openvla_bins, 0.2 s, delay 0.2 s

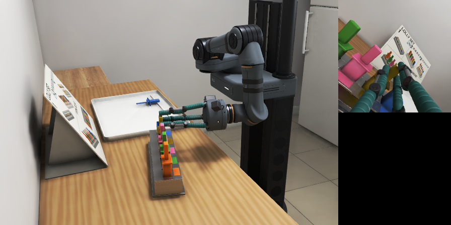R -19 21 1121, -100 7 -6, -4 -92 -40, 25. Base. Camera 568, -4 -93 -37

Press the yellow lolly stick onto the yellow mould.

128 128 129 128 129 128 0 128 128 128
